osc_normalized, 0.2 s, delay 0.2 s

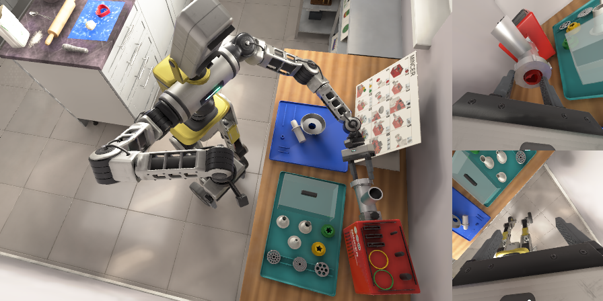R 405 -229 1259, 0 0 -100, 0 -100 0, 110. L 686 201 974, 74 -61 -27, -55 -32 -77, 53. Base. Camera 627 -367 2076, -35 25 -90, 73 68 -9

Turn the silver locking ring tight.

[0.000, 0.000, 0.000, 0.000, 0.000, 0.000, -1.00, 0.000, -0.003, 0.002, 0.004, 0.005, 0.004, -0.67, 0.000, 0.000, 0.000]
